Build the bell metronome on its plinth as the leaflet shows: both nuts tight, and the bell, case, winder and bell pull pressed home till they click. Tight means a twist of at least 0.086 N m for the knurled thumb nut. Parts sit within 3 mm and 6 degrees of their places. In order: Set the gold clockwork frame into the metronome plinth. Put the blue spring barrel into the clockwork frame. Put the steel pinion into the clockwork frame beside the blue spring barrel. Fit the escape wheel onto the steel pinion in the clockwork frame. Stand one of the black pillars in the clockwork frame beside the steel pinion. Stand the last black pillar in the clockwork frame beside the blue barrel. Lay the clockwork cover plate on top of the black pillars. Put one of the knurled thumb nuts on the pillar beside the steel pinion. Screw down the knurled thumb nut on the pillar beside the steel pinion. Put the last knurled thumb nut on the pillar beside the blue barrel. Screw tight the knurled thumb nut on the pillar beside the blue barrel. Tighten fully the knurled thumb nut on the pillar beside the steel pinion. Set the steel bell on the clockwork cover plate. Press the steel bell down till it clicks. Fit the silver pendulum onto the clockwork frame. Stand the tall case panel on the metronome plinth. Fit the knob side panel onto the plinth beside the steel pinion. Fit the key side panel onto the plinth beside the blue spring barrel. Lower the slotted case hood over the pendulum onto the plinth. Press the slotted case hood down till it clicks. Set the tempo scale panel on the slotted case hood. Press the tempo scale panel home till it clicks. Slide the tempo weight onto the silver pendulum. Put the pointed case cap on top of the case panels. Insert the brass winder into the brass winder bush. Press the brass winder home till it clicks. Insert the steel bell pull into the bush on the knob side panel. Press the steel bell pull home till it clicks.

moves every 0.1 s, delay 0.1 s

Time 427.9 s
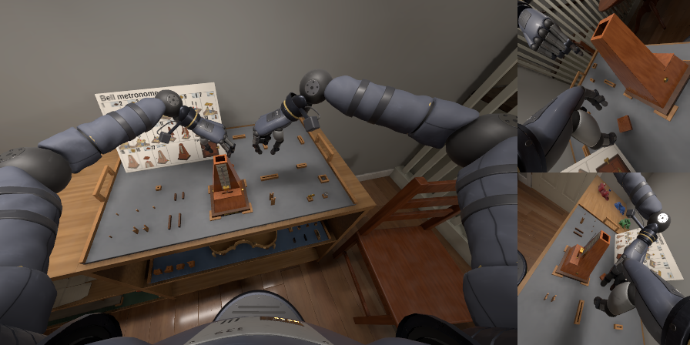C550 R508592357499600503400499502013t515527624i515566625m506543574r490540566l478539560e598546313 L467613375508598520403503525056t515488624i524418626m506418626r490460566l478461560e402561307 E500550

L505530507503511500500
R500499499 L501514502
hold
hold
hold
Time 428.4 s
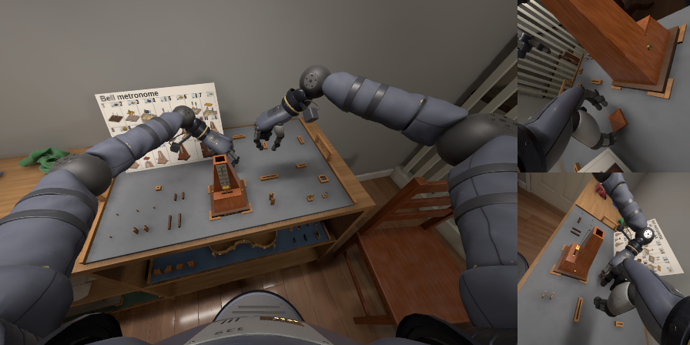C550 R509592360499600500400499503013t515527624i515566625m506543574r490540566l478539560e595547314 L469627379512597522409502542056t515488624i524418626m506418626r490460566l478461560e412568311 E500550

hold
R501500500
R501500500 L501499501
R501500500
hold
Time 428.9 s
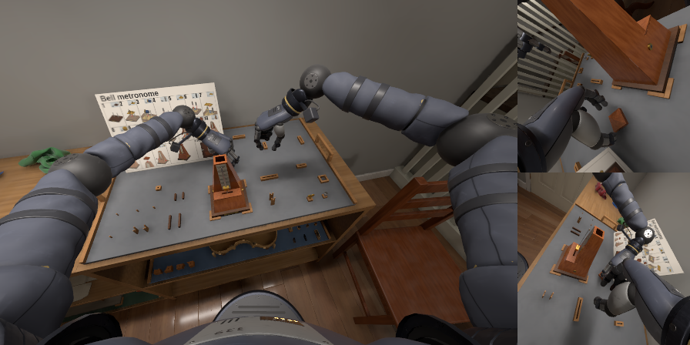C550 R509592360500600500400500503013t515527624i515566625m506543574r490540566l478539560e596547314 L469627379512597522409502541056t515488624i524418626m506418626r490460566l478461560e412568311 E500550

hold
hold
L500509499501501500500
L500519498501501501500
L500522499
L500519500
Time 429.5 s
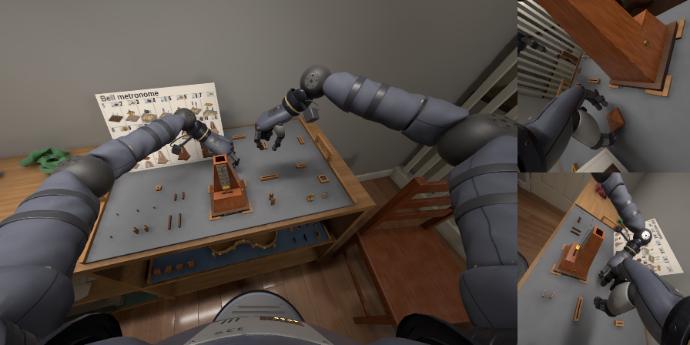C550 R509592360500600500400500503013t515527624i515566625m506543574r490540566l478539560e596547314 L469630379512597523409501542056t515488624i524418626m506418626r490460566l478461560e413570311 E500550

L500511500501500500500
hold
hold
Lt500495500i500504500m500505500
Lt500494500
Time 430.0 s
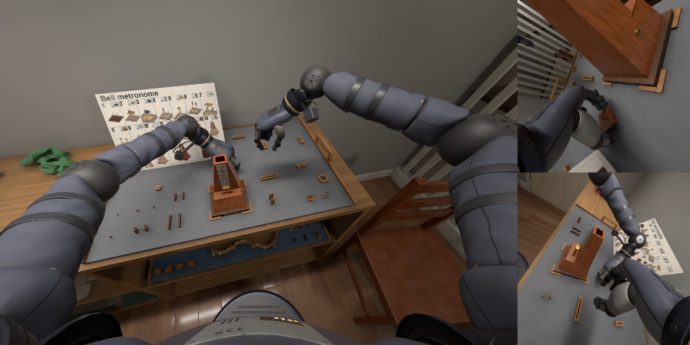C550 R509592360500600500400500503013t515527624i515566625m506543574r490540566l478539560e596547314 L469635379512596524409501542056t515488624i524418626m506418626r490460566l478461560e414573311 E500550

Lm500505500
Lt500496500i500506500m500505500
Lt500496500m500505500
Li500506500m500505500
Lt500496500i500507500m500506500
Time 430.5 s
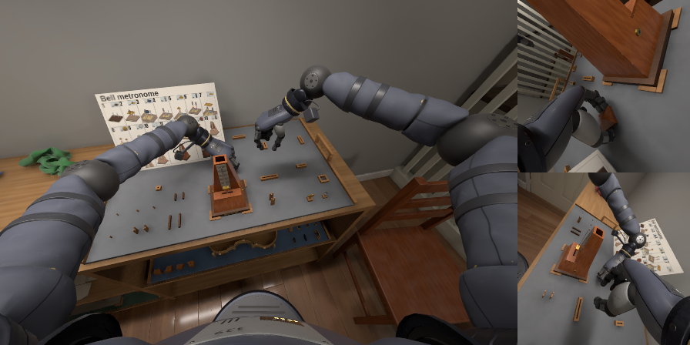C550 R509592360500600500400500503013t515527624i515566625m506543574r490540566l478539560e596547314 L469635379512596524409501542042t515482624i524424626m506426626r490460566l478461560e414573311 E500550

Lt501500500i500507500m500501500
Lt500501500i500507500
Lt500495499i500504499m500503499
Lt501484497i499506498m500507498r500500497l501499498
L500501500t502476494i499509497m500511496
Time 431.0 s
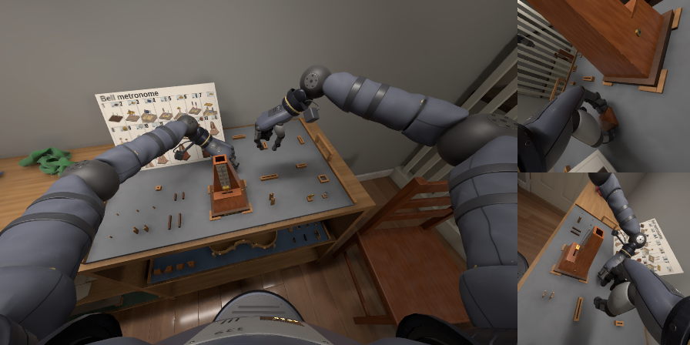C550 R509592360500600500400500503013t515527624i515566625m506543574r490540566l478539560e596547314 L469635379512596524409501542038t515482625i524430626m506429626r490460566l478461560e414573311 E500550

L500500500t502476494i499510497r500500497l501500497
L500497500i499511497m500511496r500500497l501500497
L500493500t502478495r500500497
L500488500r500500497l500500498e496491501
L501487500r500500497l500500498
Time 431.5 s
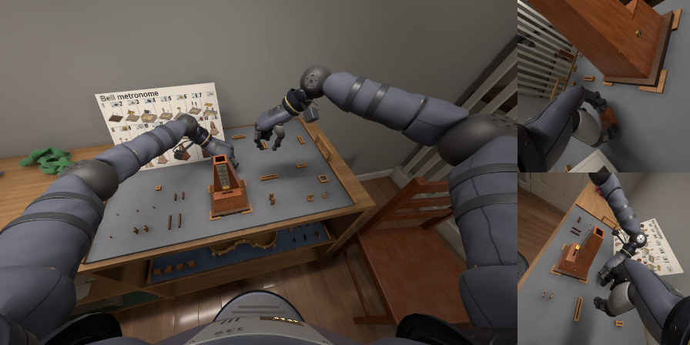C550 R509592360500600500400500503013t515527624i515566625m506543574r490540566l478539560e596547314 L469634379512596524409500542035t515480624i524430625m506430625r490460562l479461556e413572311 E500550

L500491500
Lr500499497l500499498
hold
hold
Lr500499498l500499498
